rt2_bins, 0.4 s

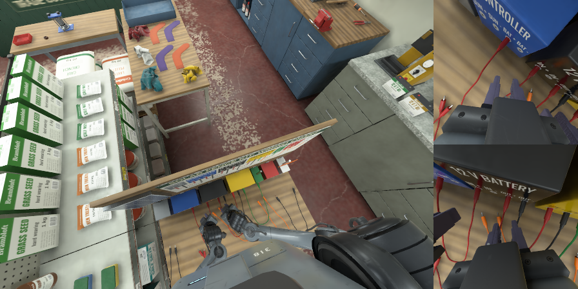R 155 -50 87, 32 17 -93, 44 -90 -1, 26. L 143 81 86, 32 17 -93, 52 -86 2, 26. Base. Camera 213 -19 1060, 34 -12 -93, -33 -94 0

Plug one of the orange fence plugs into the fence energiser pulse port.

0 125 121 128 126 127 137 185 125 124 127 131 129 137 185 128 128 128
